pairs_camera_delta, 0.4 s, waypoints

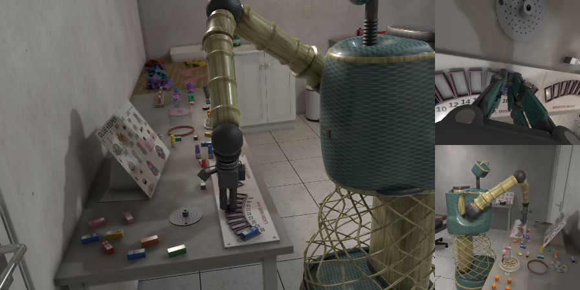R 32 167 1173, 3 79 62, -2 -62 79, 13. Base. Camera 1449, -9 -92 -38

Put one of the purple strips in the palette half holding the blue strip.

position x=-1 y=-12 z=-4 rotation rx=-0.5 ry=-1.2 rz=-1.1 grip=+40 | base forward=+0 left=+0 turn_left=+0.0
